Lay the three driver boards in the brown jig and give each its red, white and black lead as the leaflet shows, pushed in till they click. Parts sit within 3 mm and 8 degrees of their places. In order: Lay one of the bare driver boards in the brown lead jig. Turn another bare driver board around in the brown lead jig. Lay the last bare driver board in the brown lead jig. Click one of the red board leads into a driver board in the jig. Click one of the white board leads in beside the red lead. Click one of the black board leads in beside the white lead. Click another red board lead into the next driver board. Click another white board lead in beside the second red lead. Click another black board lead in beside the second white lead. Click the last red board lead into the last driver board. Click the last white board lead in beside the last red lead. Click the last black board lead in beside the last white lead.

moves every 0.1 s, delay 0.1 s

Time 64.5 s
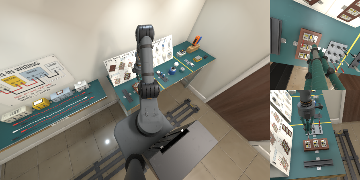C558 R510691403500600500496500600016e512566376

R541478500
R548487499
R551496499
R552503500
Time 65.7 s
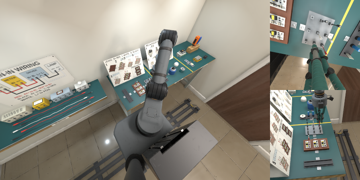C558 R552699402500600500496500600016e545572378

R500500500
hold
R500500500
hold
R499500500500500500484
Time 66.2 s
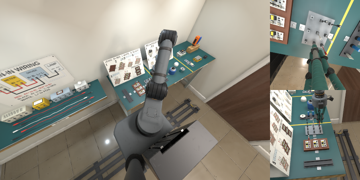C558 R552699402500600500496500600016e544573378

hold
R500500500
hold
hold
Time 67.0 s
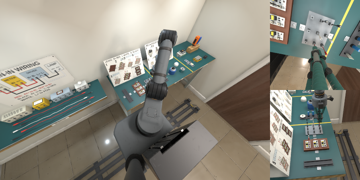C558 R551699402500600500496500600004e544573378

R500493500
R500485500
R500479500
R497478499
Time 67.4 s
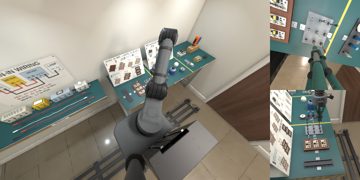C558 R551695402500600500496500600004e544570376

R485484494
R470492489
R460497486
R456500484
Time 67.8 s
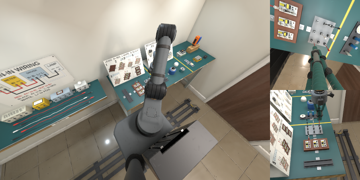C558 R542689399500600501496499600004e538563373

R455502483
R455503483
R456503483
R457504483
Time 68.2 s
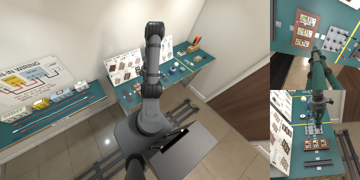C558 R522690392500600501496499600004e523561372

R463506486
R471507489
R484506494
R495505498
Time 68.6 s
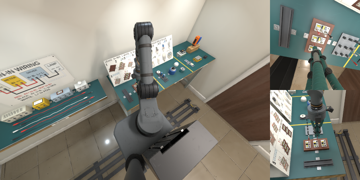C558 R508692386500600500496500600004e510561372

R501503500
hold
hold
hold
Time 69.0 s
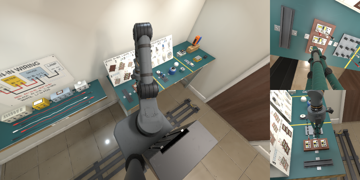C558 R507693386500600500496500600004e509562373

R500504500
R500508500
R500508501
R500508500
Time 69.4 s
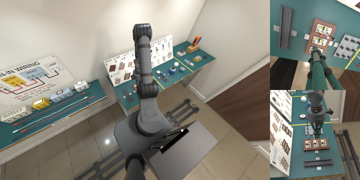C558 R507696386500600500496500600004e508564374

R500509500
R500510500
R500509500
R500509501
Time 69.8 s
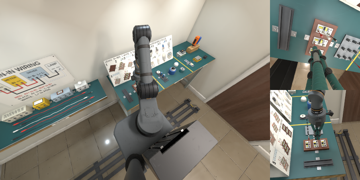C558 R507698387500600501496499600004e508566377

hold
hold
R500503501
R500499501
hold
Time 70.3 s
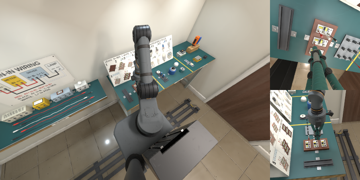C558 R507698387500600500496500600004e508566377

R500499500
hold
hold
hold
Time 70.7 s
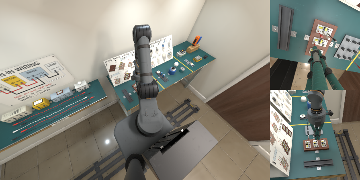C558 R507697386500600500496500600004e508566376

hold
R500501500500500500510
hold
hold
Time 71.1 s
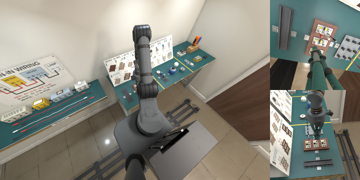C558 R507698386500600500496500600007e508566376

hold
hold
hold
R501489500
R502477501
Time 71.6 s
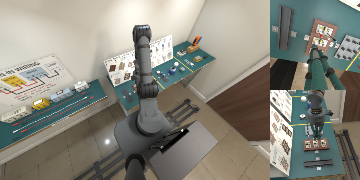C558 R507698386500600500496500600016e508566376

R509473506
R519475512
R529480520
R535486525
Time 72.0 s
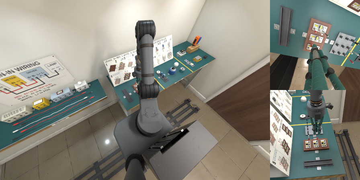C558 R511687389500600500496500600016e513558369

R538492526
R538496526
R538502526
R537508527
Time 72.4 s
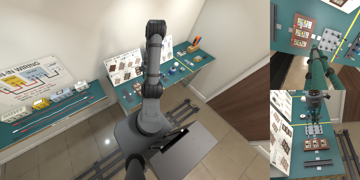C558 R527682400500600500496500600016e526558370

R534517524
R530524521
R519528513
R509528507
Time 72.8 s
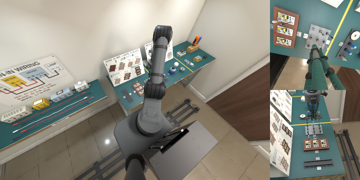C558 R543689410500600499496501600016e536568377

R503522503
R501514501
R500507500
hold
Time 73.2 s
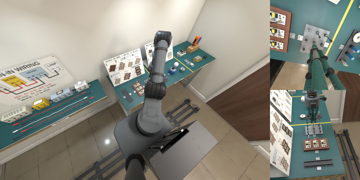C558 R545699412500600500496500600016e539576381

hold
hold
R500500500500500500484
hold
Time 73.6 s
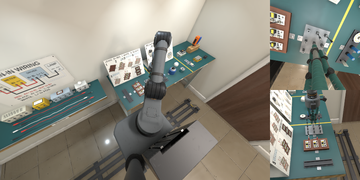C558 R545699412500600500496500600016e539576381

hold
hold
hold
hold
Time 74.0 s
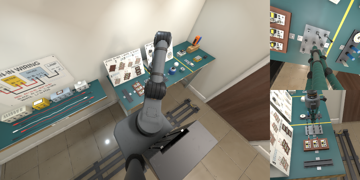C558 R545699412500600500496500600005e539576381

hold
hold
R500496500
R500489500
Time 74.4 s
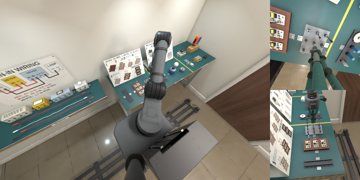C558 R545699412500600500496500600004e539576381

R500482500
R499477499
R492480494
R478488484
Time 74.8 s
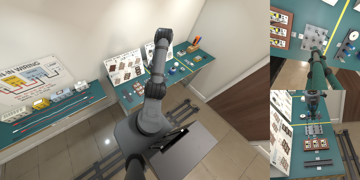C558 R545691412500600501496499600004e538571378

R465496476
R458500472
R456502470
R457504470
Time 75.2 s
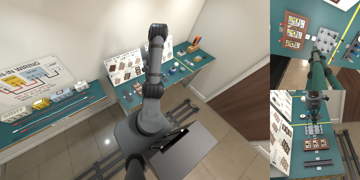C558 R529689401501600501496499600004e529564374

R461506472
R467507476
R477507484
R490506493
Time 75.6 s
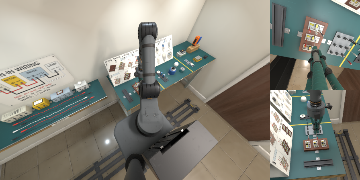C558 R513692390500600500496500600004e515562373

R499504499
R501502501
hold
R500500500
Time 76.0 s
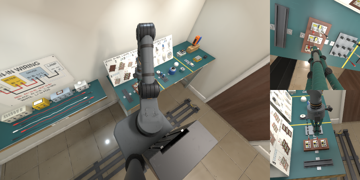C558 R511694389500600500496500600004e512563374

hold
hold
R501504500
R501507500
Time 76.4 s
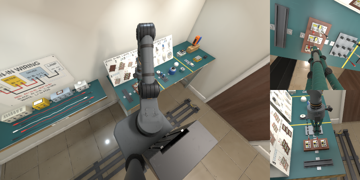C558 R512694389500600500496500600004e513563374

R500508500
R500508500
R500510500
R500510500
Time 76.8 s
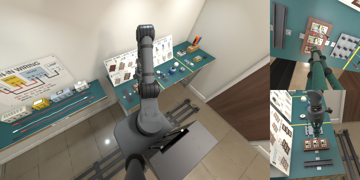C558 R512697389500600500496500600004e513566376

R500509500
R500509501
hold
hold
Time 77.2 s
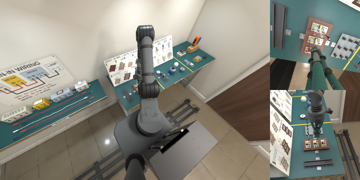C558 R512698390500600500496500600004e513567378

R500503501
R500499501
hold
R500499500
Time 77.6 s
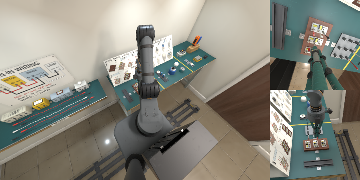C558 R512697389500600500497500600004e513566376

hold
R500499500
hold
hold
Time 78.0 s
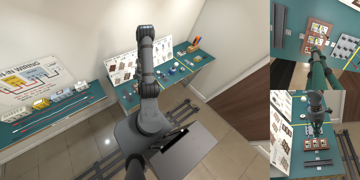C558 R512697389500600500496500600004e513566377

R500501500
R500501500500500500510
hold
hold
hold
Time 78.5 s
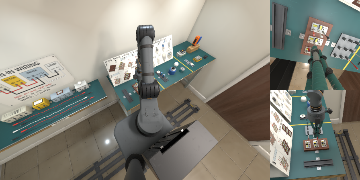C558 R512698389500600500496500600011e513566377

hold
hold
R500489500
R502477502
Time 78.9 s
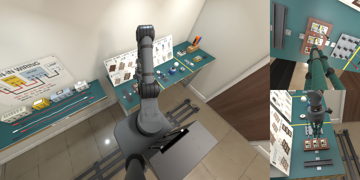C558 R512697389500600500496500600016e513566377

R509472510
R517473520
R526479531500500500500
R532486538
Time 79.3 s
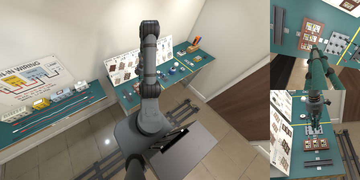C558 R517685396500600500496500600016e517558370

R534494541
R534502541
R531514538
R528524534
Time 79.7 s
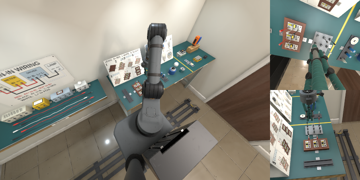C558 R532683413500600500496500600016e527563374

R519530524
R510532513
R503525505
R500516501
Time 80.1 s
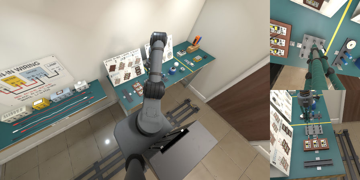C558 R539696421500600499496501600016e533578383

R500508500
hold
hold
hold
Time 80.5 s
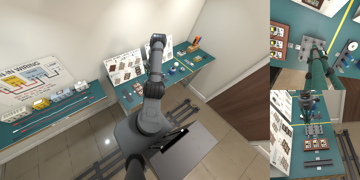C558 R539699422500600500496500600016e534581384

R499500500500500500484
hold
hold
hold
hold
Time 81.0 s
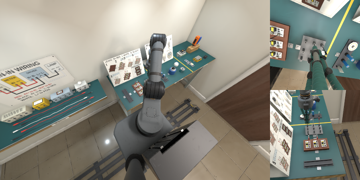C558 R539699422500600500496500600006e534580384

hold
hold
hold
R500496500
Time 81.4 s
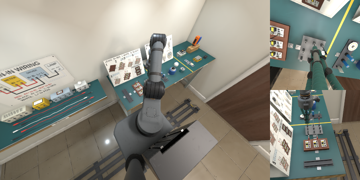C558 R539699422500600500496500600004e534580384

R500488500
R500482500
R500478500
R495480492
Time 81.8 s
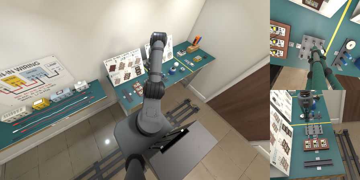C558 R539695422500600501496499600004e533577383

R485488479
R476495469
R471499464
R470502461
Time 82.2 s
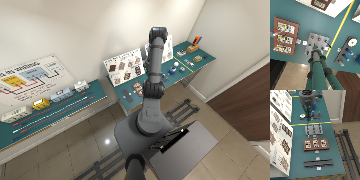C558 R533689414500600501496499600004e529568378

R471505460
R474506464
R478507470
R485507480
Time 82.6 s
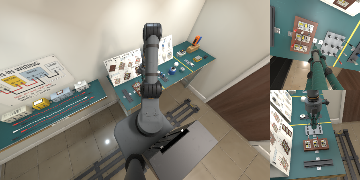C558 R520691397500600501496499600004e520563374

R493506491
R499504498
hold
hold
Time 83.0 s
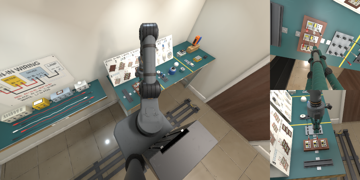C558 R516693392500600500496500600004e517563374

R500500500
hold
hold
R501504500
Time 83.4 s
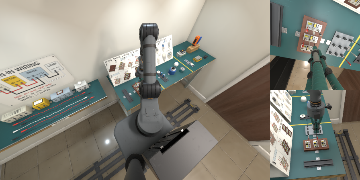C558 R516693392500600500496500600004e517563375

R501508500
R501509500
R501508500
R500509500
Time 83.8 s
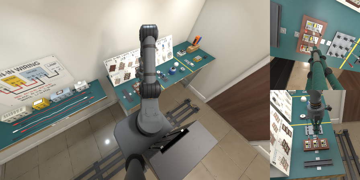C558 R517696392500600500496500600004e517565376

R500510500
R500509500
hold
hold
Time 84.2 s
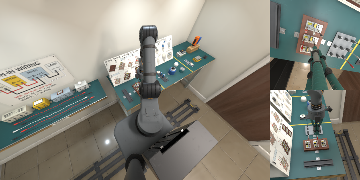C558 R517698393500600501496499600004e517567379

R500504501
R500500501
R500499500
R500499500
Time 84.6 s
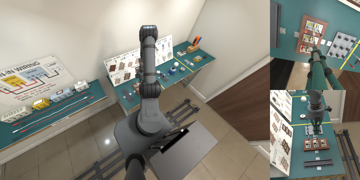C558 R517697392500600500496500600004e517567377

hold
hold
hold
hold
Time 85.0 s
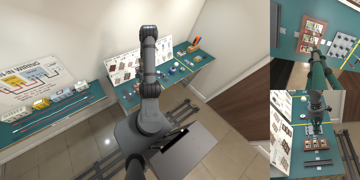C558 R517697392500600500496500600004e517566377

R500501500500500500510
hold
hold
hold
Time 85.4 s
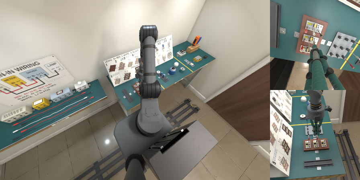C558 R517697392500600500496500600016e517567377

hold
hold
R500488500
R502477501
R511473503
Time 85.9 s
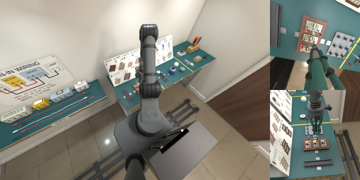C558 R517694392500600500496500600016e517565376

R521475507
R532481512
R539486515
R542492516
